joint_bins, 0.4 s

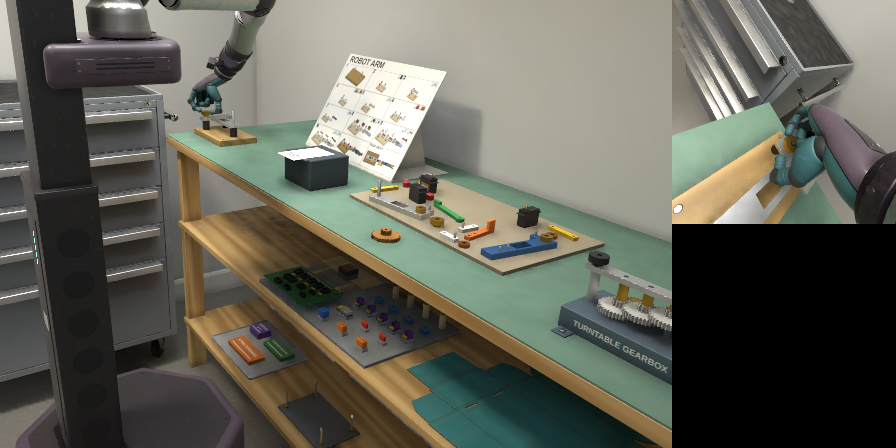R joints -16 93 61 59 -36 46 -74, 419 483 916, -1 0 -100, -52 85 0, 19, tips 17 21 107, 19 67 105, 6 44 74, -10 40 66, -22 39 60. Torso joints 877. Base. Camera -314 -1315 1301, 53 77 -36, 83 -55 4

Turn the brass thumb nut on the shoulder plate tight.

133 129 129 122 130 136 119 65 128 128 128 127 130 129 128 128 128 128 128 128 128 128 128 128 128 129 128
